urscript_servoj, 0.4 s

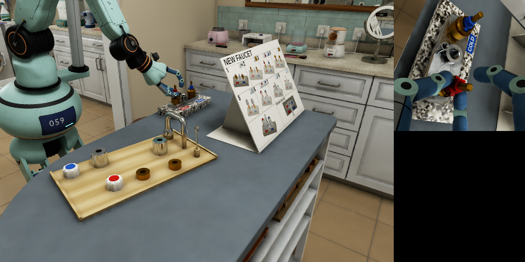R joints -18 23 125 -76 -32 101, 418 291 933, 26 66 -70, 96 -10 26, 26, tips 0 -18 147, 25 14 146, -14 9 147. Torso joints 266. Camera 1140 -494 1292, -55 70 -45, 79 62 0
servoj([-0.3177, 0.4074, 2.1827, -1.3341, -0.5625, 1.7568])
rq_move(209)
set_thumb([0.000, -0.018, 0.147])
set_index([0.025, 0.014, 0.146])
set_middle([-0.014, 0.009, 0.147])
set_torso([0.266])

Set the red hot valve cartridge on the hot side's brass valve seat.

servoj([-0.3178, 0.4073, 2.1823, -1.3351, -0.5620, 1.7580])
rq_move(195)
set_thumb([0.000, -0.023, 0.147])
set_index([0.029, 0.016, 0.146])
set_middle([-0.017, 0.012, 0.147])
